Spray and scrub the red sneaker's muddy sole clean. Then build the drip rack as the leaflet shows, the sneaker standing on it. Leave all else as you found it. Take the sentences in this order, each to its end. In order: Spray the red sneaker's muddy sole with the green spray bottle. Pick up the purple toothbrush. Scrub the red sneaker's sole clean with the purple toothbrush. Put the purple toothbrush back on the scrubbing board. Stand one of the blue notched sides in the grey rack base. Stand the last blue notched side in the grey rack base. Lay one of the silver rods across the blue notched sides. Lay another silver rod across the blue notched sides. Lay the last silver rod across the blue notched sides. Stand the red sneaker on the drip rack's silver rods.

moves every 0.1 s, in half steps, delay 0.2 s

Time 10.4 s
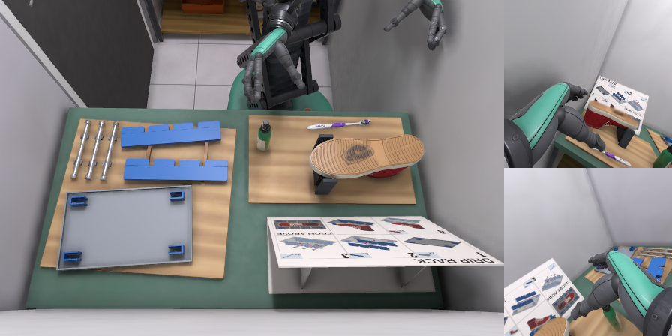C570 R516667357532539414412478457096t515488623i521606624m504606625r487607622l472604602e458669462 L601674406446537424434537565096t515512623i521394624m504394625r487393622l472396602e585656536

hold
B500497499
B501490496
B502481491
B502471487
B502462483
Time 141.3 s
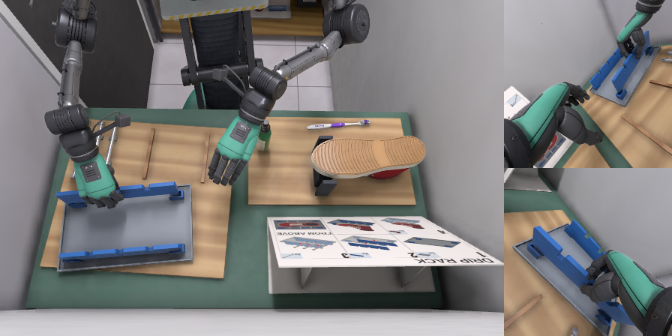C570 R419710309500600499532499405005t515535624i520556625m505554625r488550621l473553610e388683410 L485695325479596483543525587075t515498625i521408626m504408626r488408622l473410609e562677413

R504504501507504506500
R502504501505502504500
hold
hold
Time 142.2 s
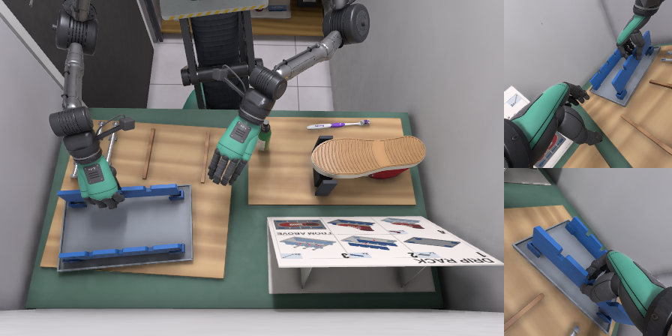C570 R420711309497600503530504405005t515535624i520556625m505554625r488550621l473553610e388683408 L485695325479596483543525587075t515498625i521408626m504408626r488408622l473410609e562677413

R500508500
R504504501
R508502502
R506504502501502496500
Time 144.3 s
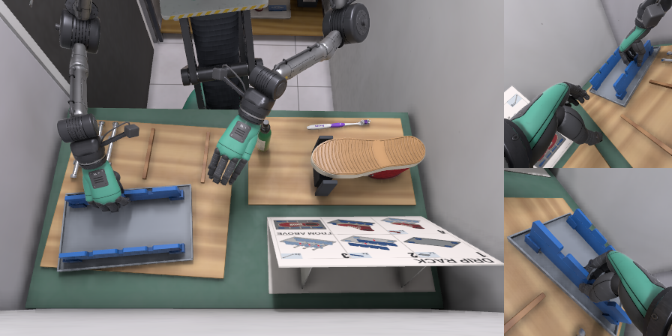C570 R419719309496600502528503404004t519534625i529555625m504552624r488549620l473552610e390684410 L485695325479596483543525587075t515498625i521408626m504408626r488408622l473410609e562677413

R503526505503496497500
hold
R501524502i497484493
R499514502505500497500
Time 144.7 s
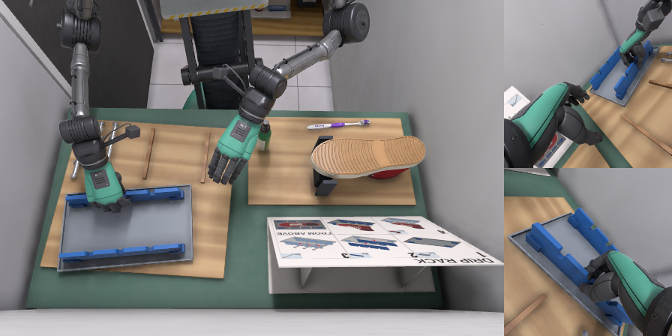C570 R419720309497600501530502404003t517536624i522556625m503552624r488550621l473552610e390684410 L485695326479596483543525587075t515498625i521408626m504408626r488408622l473410609e562677413

R499502502
R500502500
hold
hold
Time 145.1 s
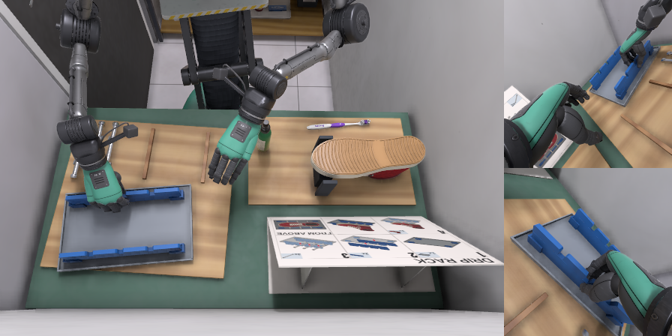C570 R420720309499600503530504405003t517536624i521557625m503553625r488550621l473552610e389684410 L485695325479596483543525587075t515498625i521408626m504408626r488408622l473410609e562677413

hold
Rt501523491i499487495m501494497
Rt500508498i500495499m500498499r500499500
Rt500499500i500501500m500501500r500501500l500501500
Rt500499500i500501500m500501500r500502500l500502500
R500502500500500500500t500499500i500502500m500502500r500502500l500503500
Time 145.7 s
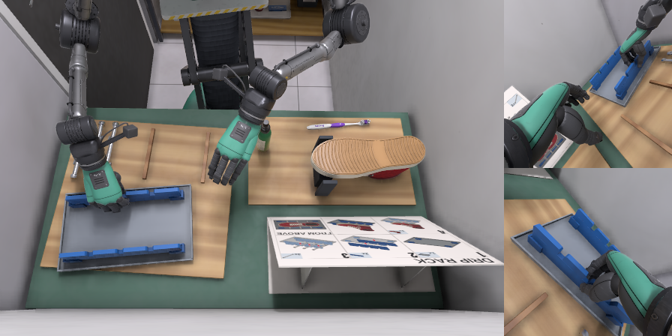C570 R420720309499600503530504405006t516535625i522558626m503554625r487551621l473552610e389684410 L485695325479596483543525587075t515498625i521408626m504408626r488408622l473410609e562677413

R500502500t500498500i500502500m500503500r500503500l500503500
Rt500495500i500506500m500508500r500507500l501506500
Rt499489499i499510499m500513500r500514500l499515500
Rt499491499r500511500l500515500
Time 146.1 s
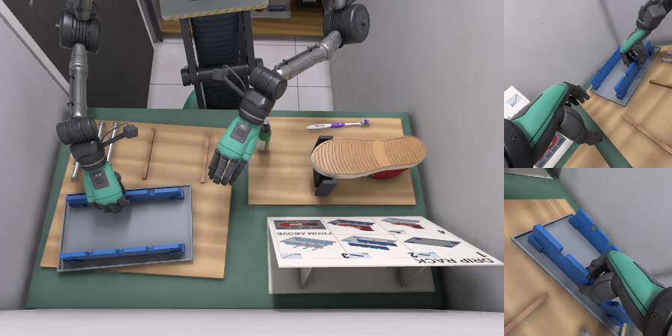C570 R420720309499600503530504405010t516533625i522560626m503557625r487553621l473555610e389684410 L485695325479596483543525587075t515498625i521408626m504408626r488408622l473410609e562677413

Rt499495500m501507501r500510500l500510500
Ri500502500m501503500r500506500l500506499
hold
hold
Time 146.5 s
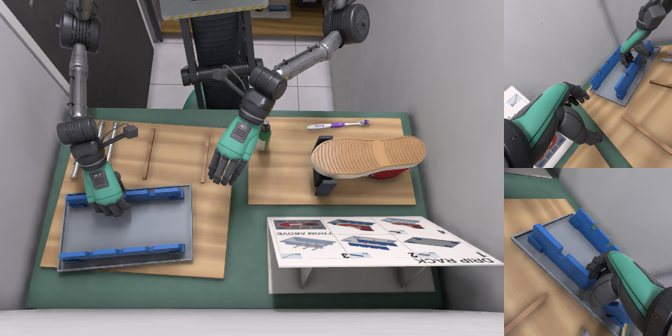C570 R420720309499600503530504405030t515524624i521569625m503569625r487567621l473570610e389684410 L485695325479596483543525587075t515498625i521408626m504408626r488408622l473410609e562677413

hold
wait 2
R499498502
R499492502
R500486500
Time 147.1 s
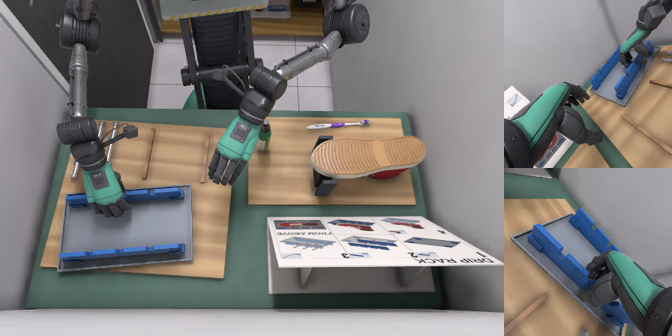C570 R420720309499600503530504405030t515524624i521569625m504569625r487570621l472572609e389684410 L485695325479596483543525587075t515498625i521408626m504408626r488408622l473410609e562677413

R500472500
R500462500
R500456500
R500458500
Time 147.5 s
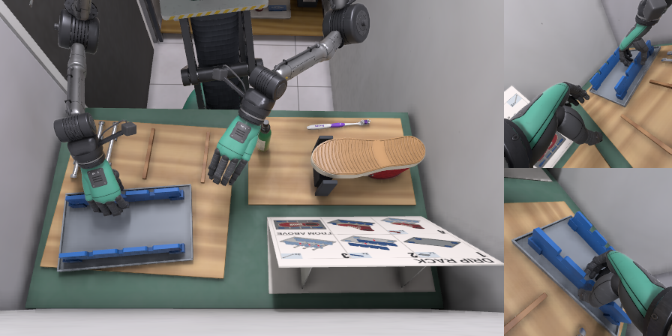C570 R419715309499600503530504405030t515524624i521569625m504569625r487570621l472572609e388684409 L485695325479596483543525587075t515498625i521408626m504408626r488408622l473410609e562677413

R500468500
R500478500
hold
R500496500
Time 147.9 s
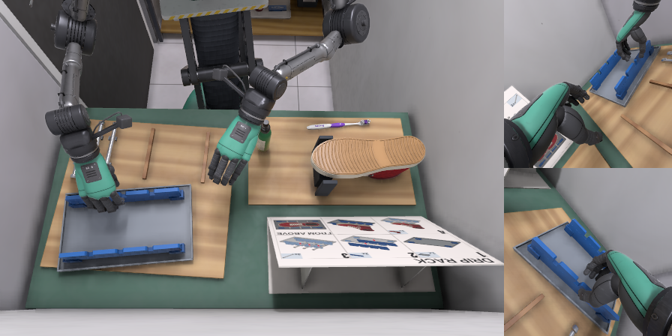C570 R419708309499600503530503405030t515524624i521569625m504569625r487570621l472572609e388683407 L485695325479596483543525587075t515498625i521408626m504408626r488408622l473410609e562677413

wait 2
Rt500499500i500502501m500499500
Rt500492501i499511502m500492496r500495498l500498500
Rt500479502i497522502m501481479r501482486l503486496
Rt500472500i495527499m502475460r502471466l506471482
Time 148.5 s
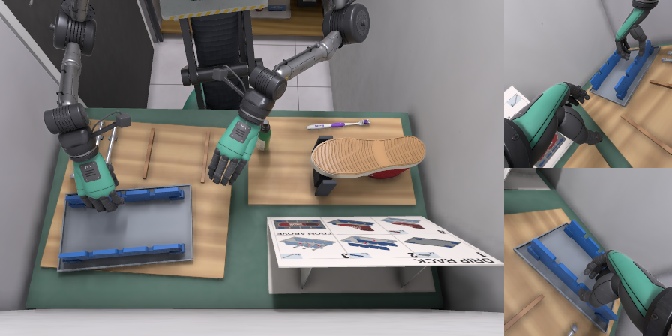C570 R420708309499600503530504405032t515523625i521573626m504568624r487569621l472572609e388683407 L485695325479596483543525587075t515498625i521408626m504408626r488408622l473410609e562677413

Rt500471497i495525496m502483458r502477456l506470463
Rm501494474r502488463l505481458
Rm501498490r501498478l502494472
Rm500500495
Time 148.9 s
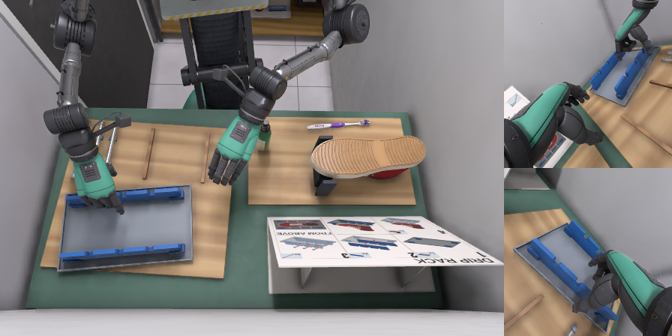C570 R420708309499600503530503405069t515489623i515604624m506544579r490540573l479538568e388683407 L485695325479596483543525587075t515498625i521408626m504408626r488408622l473410609e562677413

Ri500501500r500501496
Rr500500498l500500498
Rr500500499
Rr500500499
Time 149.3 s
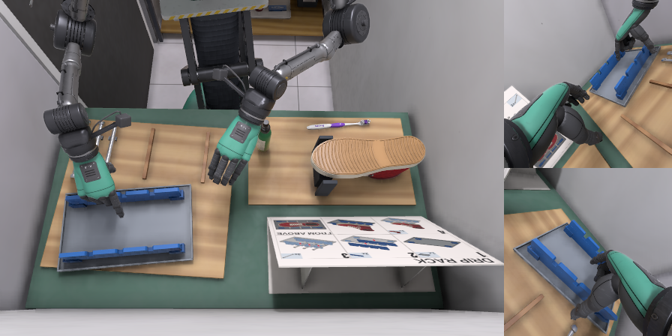C570 R420708309499600503530504405072t515488623i515606623m506543575r490540567l479538563e388683407 L485695325479596483543525587075t515498625i521408626m504408626r488408622l473410609e562677413

R499498502498502499500t500511502i500495502l500501498
R498494501498506499500t500517502i500489502
R495490505497512497500t500516501i500489501
R492484506495520496500t500511500i500488500
R491480510491528494500t500510500i500489500e518514526
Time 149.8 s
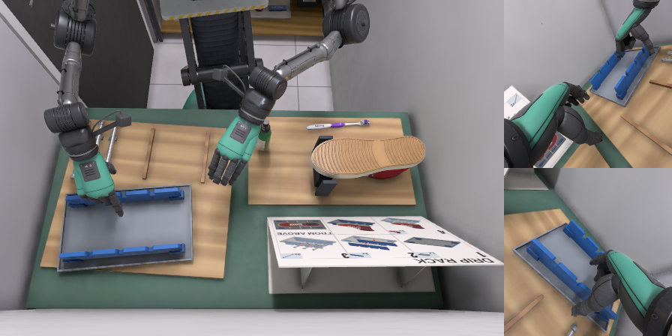C570 R419707309499600502527502404056t515500625i515598626m506543575r490540566l479539560e388683408 L485695325479596483543525587075t515498625i521408626m504408626r488408622l473410609e562677413

R489476511489534493500t500513500i500488500e521518529
R486474513489536493500t500514500i500488500e521516529
R486472513489536493500t500511500i500489500
R488472513489536493500t500509500i500488500
